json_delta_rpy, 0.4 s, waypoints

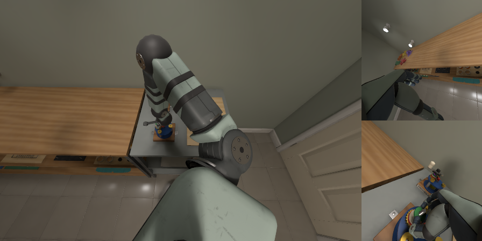R 451 -306 110, 17 21 -96, 68 -73 -4, 12, tips 15 21 90, 14 55 91, 5 36 56, -8 35 50. L 511 278 422, 0 0 -100, -100 0 0, 81, tips 13 10 103, 18 -89 104, 3 -89 105, -11 -90 102. Base. Head -54 55. Camera 96 -58 733, 33 -46 -82, -81 -59 0

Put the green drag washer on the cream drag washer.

{"right": {"position": {"x": 0.3, "y": -0.1, "z": -16.4}, "grip": 0.13, "thumb": {"thumb_x": -0.5, "thumb_y": 1.8, "thumb_z": -1.1}, "index": {"index_x": 0.1, "index_y": -3.1, "index_z": -1.1}, "middle": {"middle_x": 0.0, "middle_y": -0.1, "middle_z": 0.0}, "ring": {"ring_x": 0.0, "ring_y": 0.0, "ring_z": -0.5}}, "left": {"position": {"x": 0.1, "y": 0.0, "z": -0.1}, "rotation": {"roll": 0.0, "pitch": 0.1, "yaw": 0.0}}, "base": {"forward": 0.2, "left": 0.1, "turn_left": 0.0}}
